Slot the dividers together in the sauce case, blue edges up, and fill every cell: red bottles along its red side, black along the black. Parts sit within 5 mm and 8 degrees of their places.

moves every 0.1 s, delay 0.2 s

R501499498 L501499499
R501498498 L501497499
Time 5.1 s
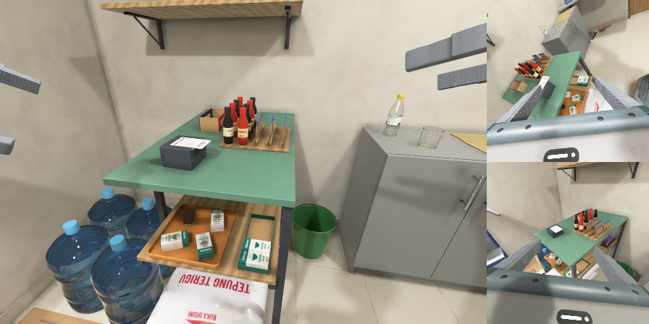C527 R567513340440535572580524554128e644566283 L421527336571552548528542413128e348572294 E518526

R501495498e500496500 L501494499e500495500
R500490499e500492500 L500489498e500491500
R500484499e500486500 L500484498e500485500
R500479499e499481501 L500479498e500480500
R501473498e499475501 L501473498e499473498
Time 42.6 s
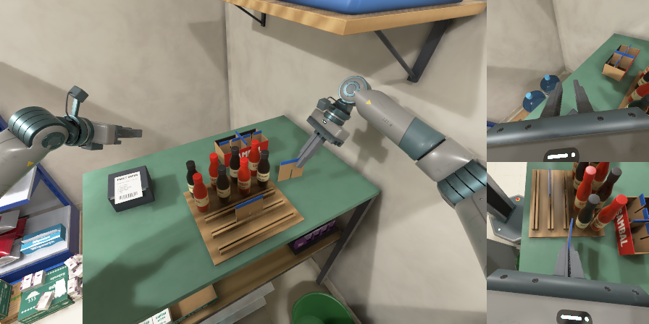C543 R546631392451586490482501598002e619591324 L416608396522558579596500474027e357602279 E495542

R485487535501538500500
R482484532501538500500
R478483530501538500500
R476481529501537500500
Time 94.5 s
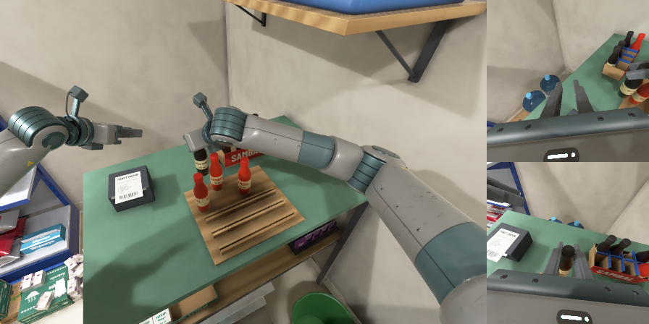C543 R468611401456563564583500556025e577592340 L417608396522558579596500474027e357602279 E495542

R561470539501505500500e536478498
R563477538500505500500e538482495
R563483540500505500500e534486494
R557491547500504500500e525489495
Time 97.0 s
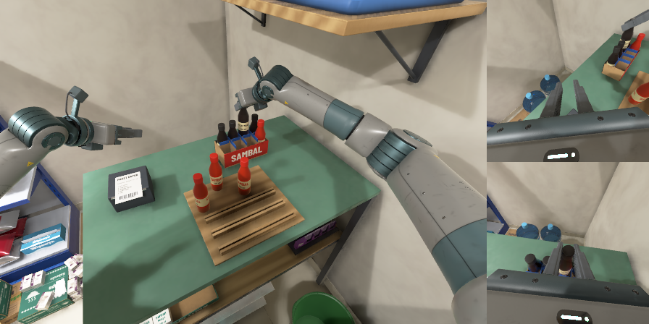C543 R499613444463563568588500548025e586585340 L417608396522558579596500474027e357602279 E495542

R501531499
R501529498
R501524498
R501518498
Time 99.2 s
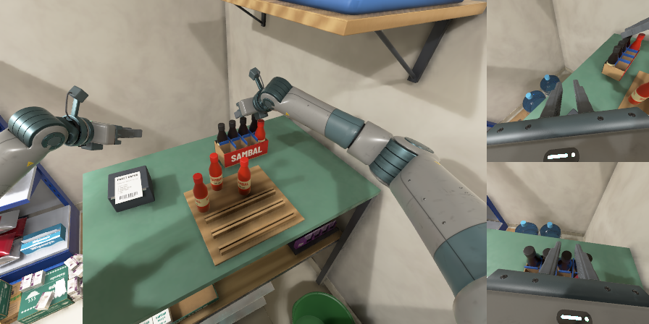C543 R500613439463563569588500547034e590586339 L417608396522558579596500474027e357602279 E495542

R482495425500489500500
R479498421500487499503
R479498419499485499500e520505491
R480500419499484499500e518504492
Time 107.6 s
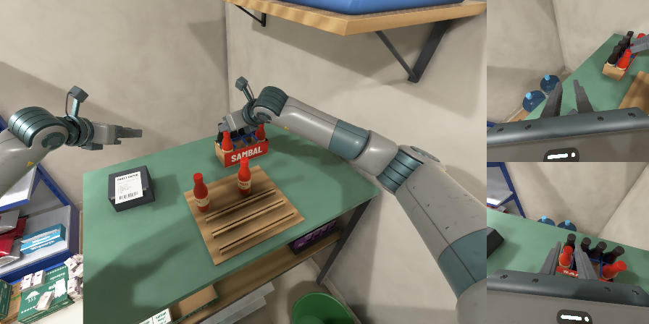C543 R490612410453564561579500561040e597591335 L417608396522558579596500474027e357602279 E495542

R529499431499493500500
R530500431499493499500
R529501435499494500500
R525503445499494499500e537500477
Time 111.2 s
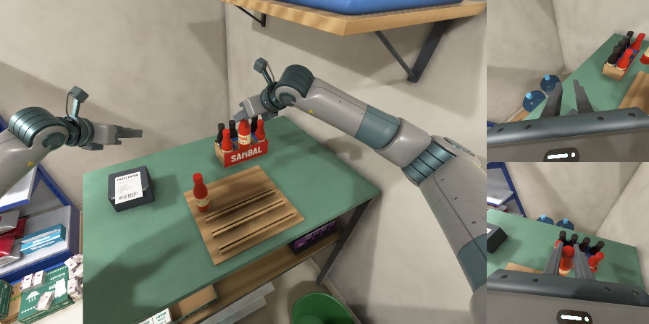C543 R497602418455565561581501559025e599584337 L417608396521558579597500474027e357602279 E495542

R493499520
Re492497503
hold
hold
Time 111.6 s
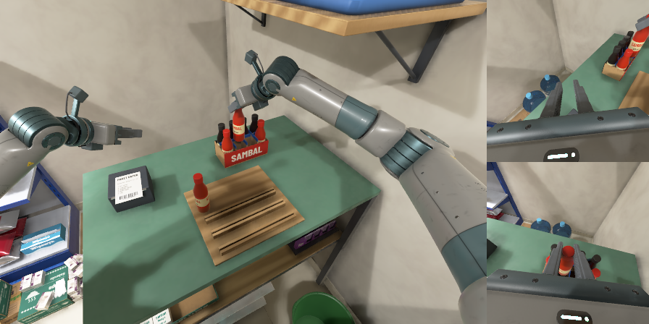C543 R494602427455565562581500558025e592582339 L417608396522558579596500474027e357602279 E495542

hold
hold
R501503499
R502508500
R502512500
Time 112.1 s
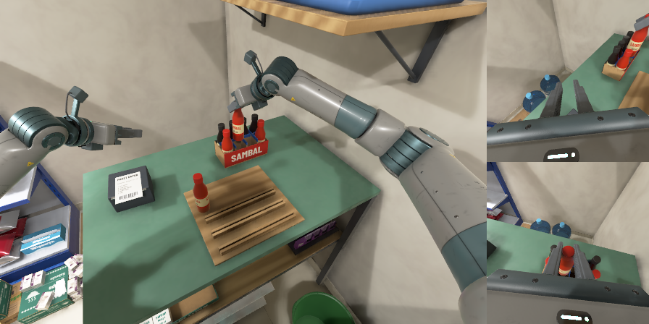C543 R493603427455565562581500558025e592582340 L417608396522558579596500474027e357602279 E495542

R502513500
R501514499
R501516498
R501520498
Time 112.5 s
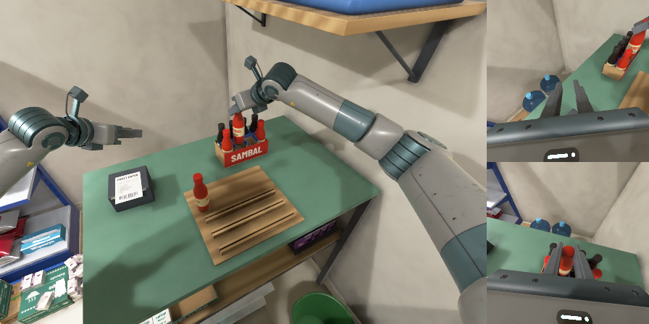C543 R494607428455565562581500558025e592585339 L417608396522558579596500474027e357602279 E495542

R501524498
R501528499
R501531499
R501531499
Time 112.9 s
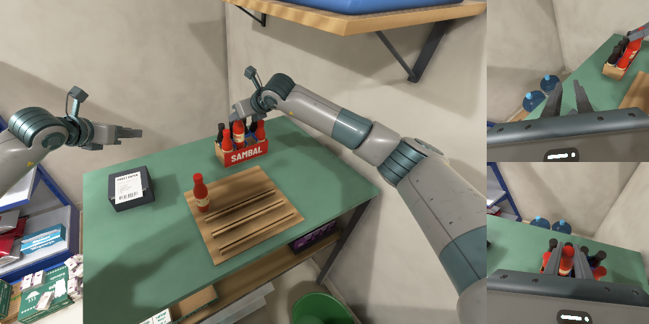C543 R494614428455565562581500558025e592589338 L417608396522558579596500474027e357602279 E495542

R501529498
R501524498
R501518498
R501510499
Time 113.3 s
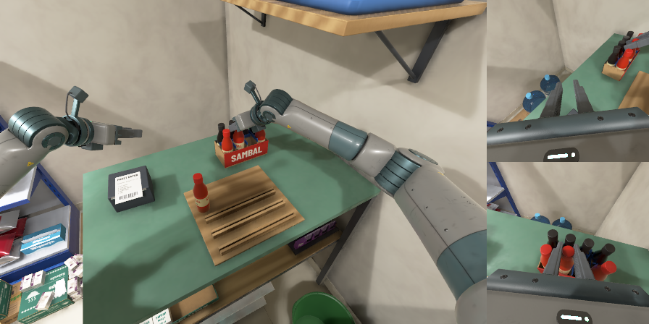C543 R494624428455565562581500558025e592595336 L417608396522558579596500474027e357602279 E495542

hold
hold
hold
R501500499500500500510
R501500499500500500509
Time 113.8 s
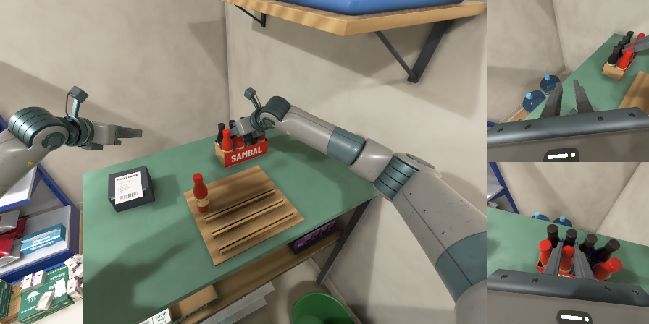C543 R494627428455565562581500558025e592596336 L417608396522558579596500474027e357602279 E495542

hold
hold
R502494497
R503485496
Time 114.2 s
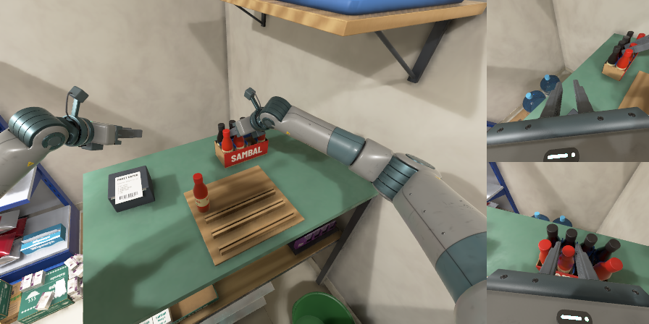C543 R494627428455565562581500558034e591596336 L417608396522558579596500474027e357602279 E495542

R505471494
R507459492e507476506
R504456481500498500500e511477504
R499462466500495500500
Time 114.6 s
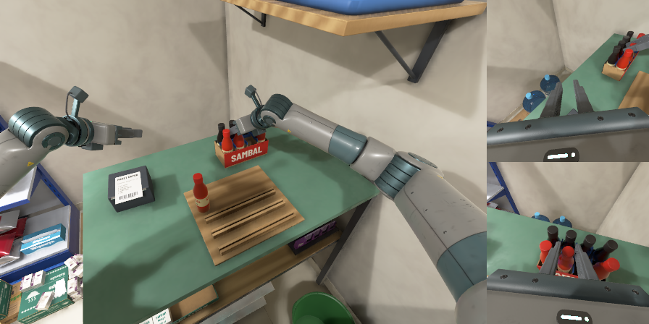C543 R494622427455565562581500558034e593593336 L417608396522558579596500474027e357602279 E495542

R491475448499490500504
R485486434500485500500
R480495425500480500507
R478501420500478500500
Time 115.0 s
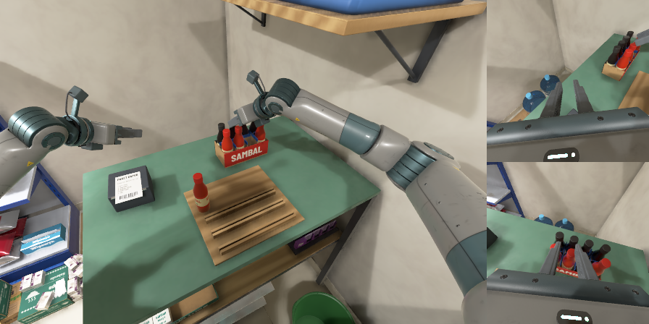C543 R493611416452565559578500563038e599589335 L417608396522558579596500474027e357602279 E495542

R477503419500476500503e517504491
R476503418499476500500
R477502418499477500500
R476502418499479500500
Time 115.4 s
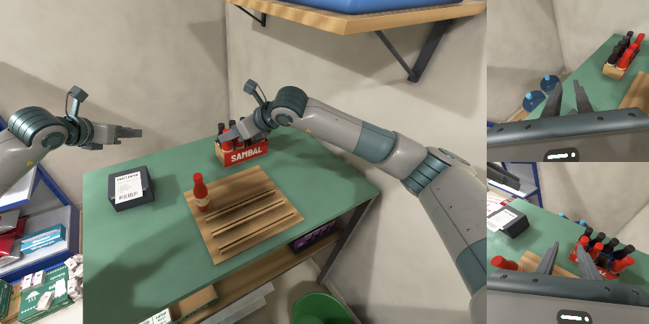C543 R485611388438565545558500581044e605591332 L417608397522558579596500474027e357602279 E495542

R477503425500483500500
R478505436500487500500
R483506454e493508501
R489504473499495500500
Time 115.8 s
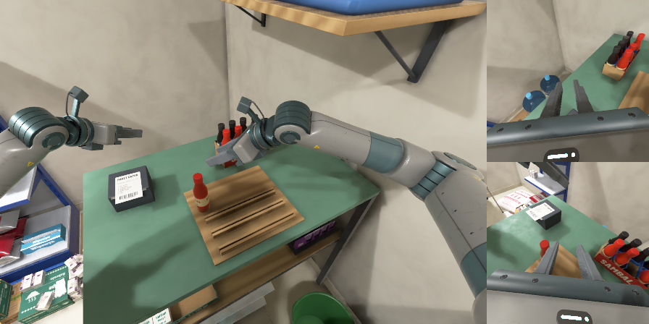C543 R479612367431565533543499590044e605593332 L417608397522558579596500474027e357602280 E495542

hold
hold
hold
hold
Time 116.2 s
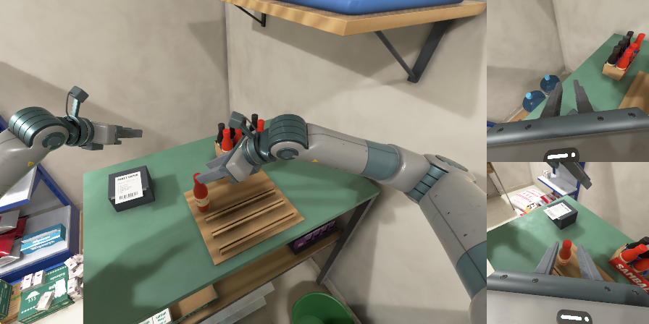C543 R475613358429565529537500593044e604594332 L417608397522558579596500474027e357602280 E495542

R496506501500500501500
R490513503
R485520505
R482522507
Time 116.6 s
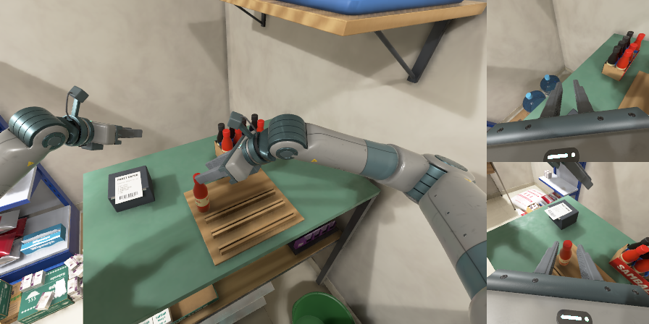C543 R473616359429565528537500593044e603595332 L417608397522558579596500474027e357602280 E495542

R481522507
R482520507
R484517505
R487514504
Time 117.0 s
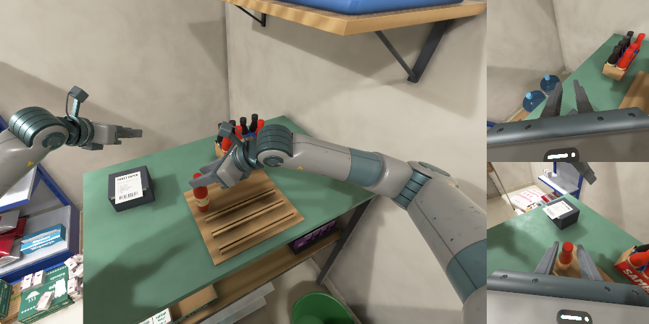C543 R467623361429565528537501593044e598600332 L417608397522558579596500474027e357602280 E495542

R492509502
R496504501501500500460
R500501500501500500460
R501499499500500500464
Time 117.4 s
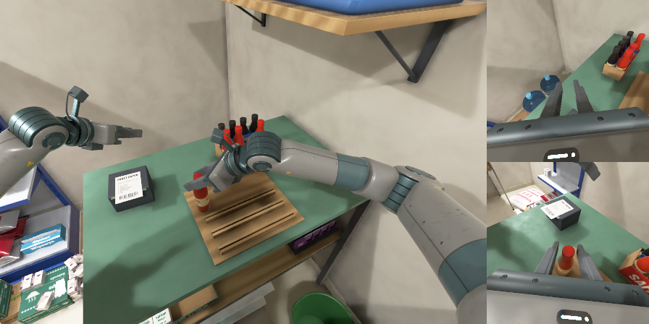C543 R464626362429564528537500593036e594603332 L417608397522558579596500474027e357602280 E495542

hold
R502498500
R504490502500501500500
R508482506501503500500
R521476519501508500500e511483503
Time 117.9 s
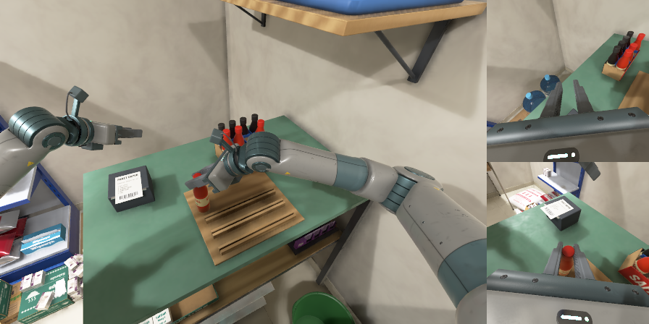C543 R464626363429565528537501593025e594602332 L417608397522558579596500474027e357602280 E495542

R534475533500514500500
R546475546500520501500
R552474552500524501500
R555473553501527500500
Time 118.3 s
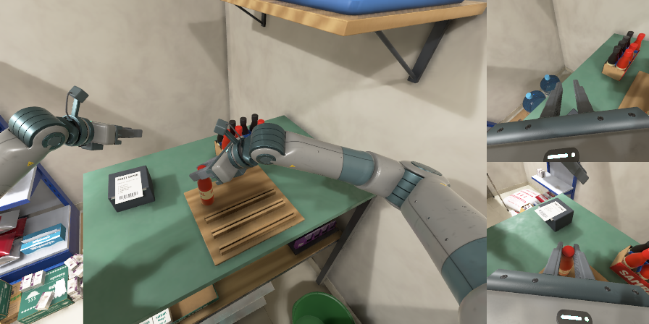C543 R471620369432565535546500589025e599597333 L417608397522558579596500474027e357602280 E495542

R557471552501528500500
R557471551500527500500e513483500
R557472552500525500500e513482500
R552476556500522500500e508482502
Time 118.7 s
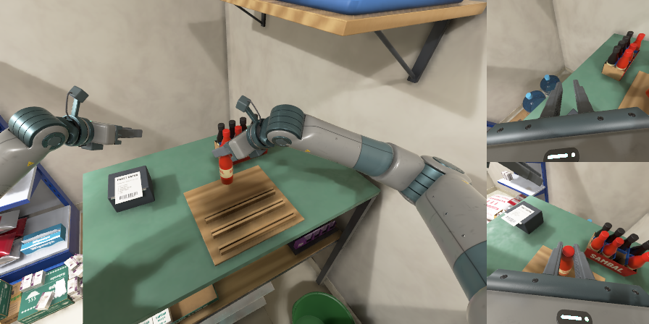C543 R490610389447564555572500569025e605593332 L417608397522558579596500474027e357602279 E495542

R544480560501518500500e502484504
R531485566501513500500e492486508
R519488570501510500500e481488512
R507492569e472489515
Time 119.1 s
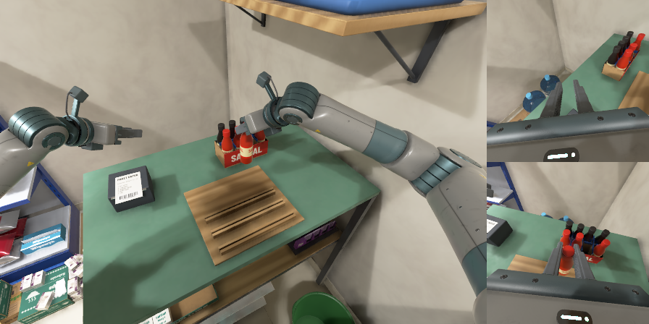C543 R505604408460564565585500552025e606588333 L416608397522558579596500474027e357602280 E495542

R498495563501504500500e467489516
R495497549
R495497533501501500500
R497498517
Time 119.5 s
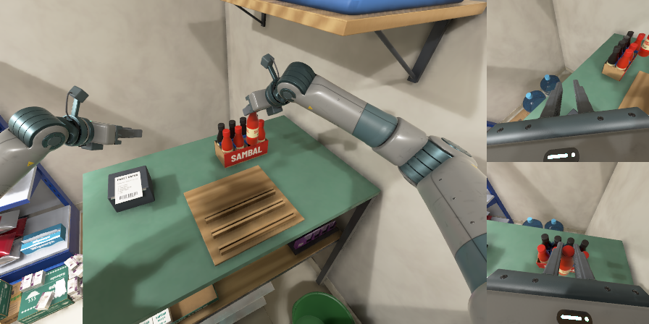C543 R506602429464564567588500547025e598584337 L417608396522558579596500474027e357602279 E495542

hold
R499498501
hold
hold
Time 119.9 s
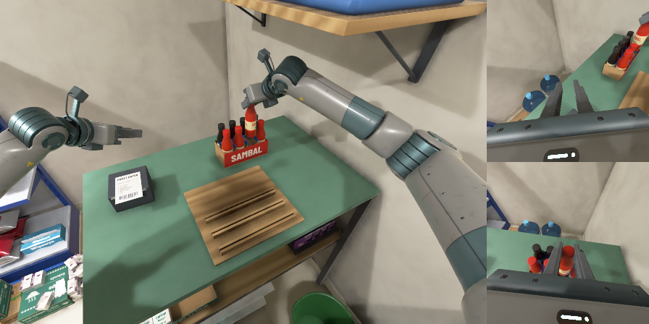C543 R505602434464564568588500547025e595583338 L417608396522558579596500474027e357602279 E495542

hold
R501503498
R500507498499500500500
R500512499
R500513499
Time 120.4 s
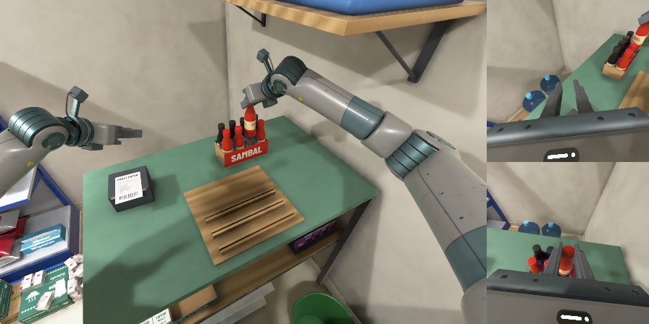C543 R505604434464564567588500547025e595584338 L417608396522558579596500474027e357602279 E495542

R501515499
R501517498
R502520498
R502524499
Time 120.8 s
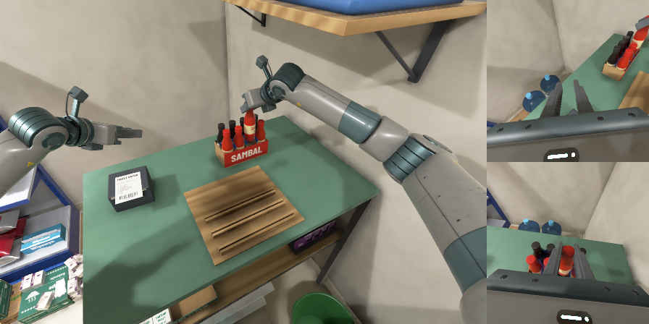C543 R505608434464565567588501547025e594586338 L417608396522558579596500474027e357602279 E495542

R501528499
R501531499
R501530498
R501529498
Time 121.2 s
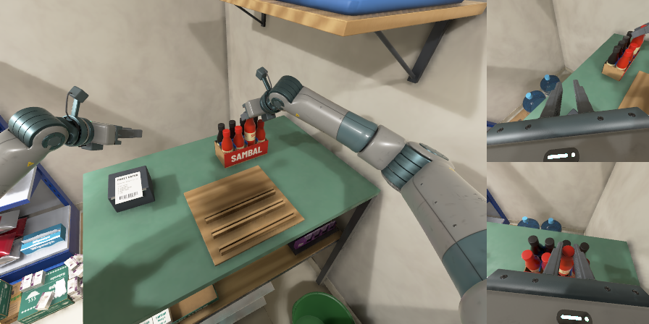C543 R505618434464565567588500547025e594591336 L417608396522558579596500474027e357602279 E495542

R501523498
R501518498
hold
R501504499
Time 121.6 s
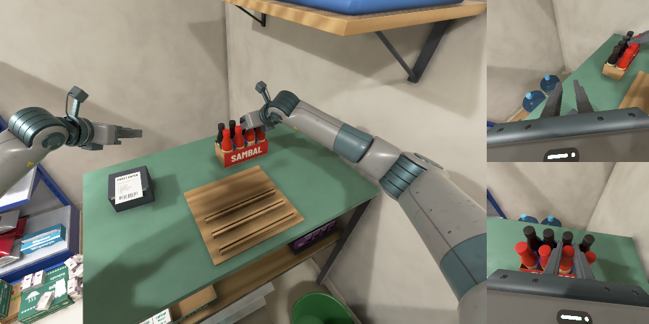C543 R505626434464565567588500547025e594596335 L417608396522558579596500474027e357602279 E495542

R501500499
hold
hold
R501499499500500500510
R501499499500500500509
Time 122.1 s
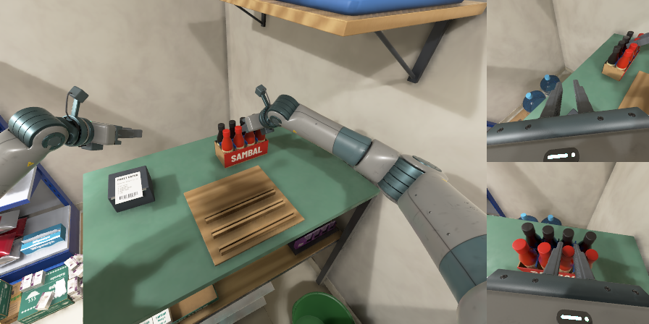C543 R505627434464565567588500547025e594597334 L417608396522558579596500474027e357602279 E495542

hold
hold
R502494497
R503484495
R505470492
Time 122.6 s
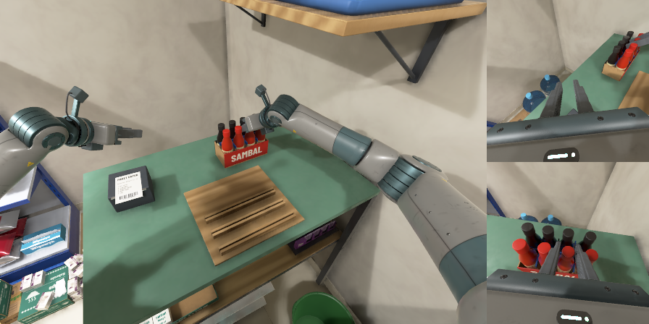C543 R505627434464565567588500547034e594597335 L417608396522558579596500474027e357602279 E495542

R506457488
R511457478500500501516
R519469463
R527483451500500500510e541498483
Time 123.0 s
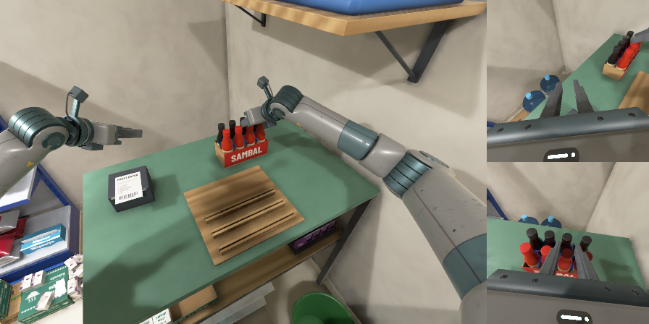C543 R506616431464564567588501547050e597592335 L417608396522558579596500474027e357602279 E495542

R531491444e546501478
R530494446e542501478
R525497453e535501480
R518498466
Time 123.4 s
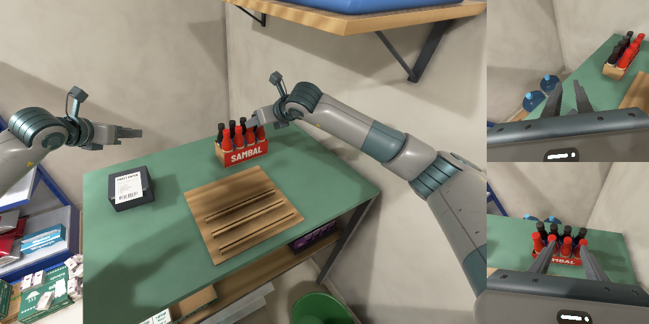C543 R516611413464564568588500547060e611591329 L416608396522558579596500474027e357602279 E495542

R510499480
hold
hold
hold
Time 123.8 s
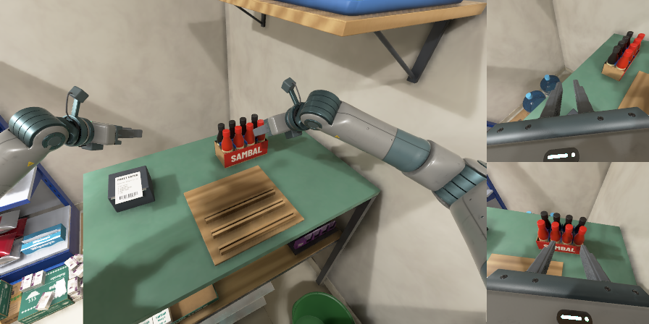C543 R519611407464564567588500547060e617592325 L417608397522558579596500474027e357602280 E495542

hold
hold
hold
hold
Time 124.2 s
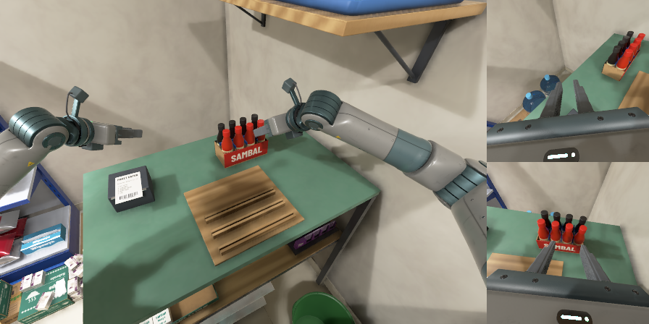C543 R519611406464565567588500547060e617592325 L417608397522558579596500474027e357602280 E495542

hold
hold
hold
hold
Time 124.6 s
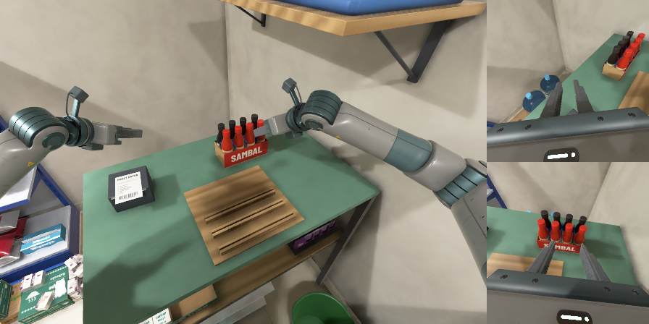C543 R519611406464565567588500547060e617592325 L417608397522558579596500474027e357602279 E495542

done
